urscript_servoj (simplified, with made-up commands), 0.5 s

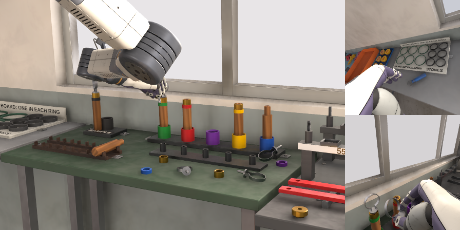R joints 1 48 -18 98 -22 -89 140, 487 -561 960, 56 -42 -71, -29 -91 31, 3, tips 15 33 124, 16 57 126, 6 44 67, -10 41 59, -22 40 54. L joints 56 4 -45 93 17 -103 46, 609 -5 1147, 0 0 -100, -100 0 0, 96, tips 15 12 123, 21 -106 124, 4 -106 125, -13 -107 122, -28 -104 102. Torso joints 843. Base. Camera -955 -277 1220, 95 -21 -22, -23 -97 -3
right: servoj([0.0156, 0.8293, -0.3228, 1.7161, -0.3875, -1.5501, 2.4418])
right: rq_move(247)
right: set_thumb([0.015, 0.033, 0.124])
right: set_index([0.016, 0.057, 0.126])
right: set_middle([0.006, 0.044, 0.067])
right: set_ring([-0.010, 0.041, 0.059])
right: set_little([-0.022, 0.040, 0.054])
left: servoj([0.9792, 0.0722, -0.7817, 1.6166, 0.2919, -1.7995, 0.8103])
left: rq_move(0)
left: set_thumb([0.015, 0.012, 0.123])
left: set_index([0.021, -0.106, 0.124])
left: set_middle([0.004, -0.106, 0.125])
left: set_ring([-0.013, -0.107, 0.122])
left: set_little([-0.028, -0.104, 0.102])
set_torso([0.843])
set_base([0.000, 0.000, 0.0000])

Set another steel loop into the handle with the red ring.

right: servoj([0.0341, 0.7404, -0.2321, 1.5797, -0.5537, -1.5043, 2.7625])
right: rq_move(255)
right: set_thumb([0.016, 0.037, 0.123])
right: set_index([0.017, 0.052, 0.124])
right: set_little([-0.021, 0.040, 0.054])
left: servoj([0.9792, 0.0727, -0.7816, 1.6180, 0.2920, -1.8005, 0.8103])
set_base([0.000, 0.000, -0.0002])
